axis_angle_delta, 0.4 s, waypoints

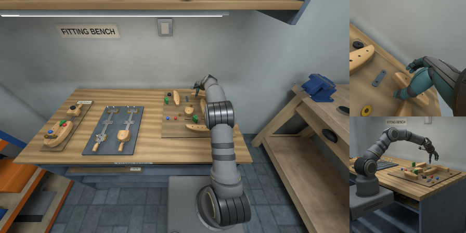R 702 13 91, 15 15 -98, 99 -3 15, 63, tips 13 1 104, 18 76 105, 3 77 105. Base. Head 0 49. Camera 18 159 622, 65 0 -76, 0 -100 0

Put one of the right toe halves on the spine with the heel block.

position: 4.2 -5.5 -1.1; rotation: 0.07 -0.13 -0.99 11.6; gripper: 6.3; thumb: 0.0 0.0 0.0; index: 0.0 0.0 0.0; middle: 0.0 0.0 0.0
base: 0.0 0.0 0.0
